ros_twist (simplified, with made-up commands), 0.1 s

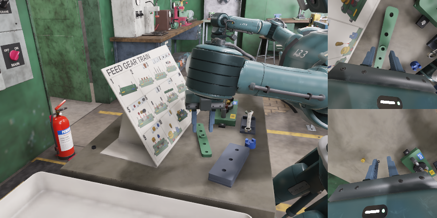R 380 -349 987, 1 0 -100, -84 54 0, 26. L 366 95 904, 0 0 -100, -96 -29 0, 40. Base. Camera 260 812 1274, 29 -88 -39, -95 -30 -2

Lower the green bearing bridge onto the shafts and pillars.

right_twist: {linear: {x: 0.000, y: 0.000, z: 0.000}, angular: {x: 0.00, y: 0.00, z: 0.00}}
right_gripper: {position: 0.026}
left_twist: {linear: {x: 0.000, y: 0.001, z: -0.062}, angular: {x: 0.00, y: 0.00, z: 0.00}}
left_gripper: {position: 0.040}
cmd_vel: {linear: {x: 0.000, y: 0.000}, angular: {z: 0.00}}
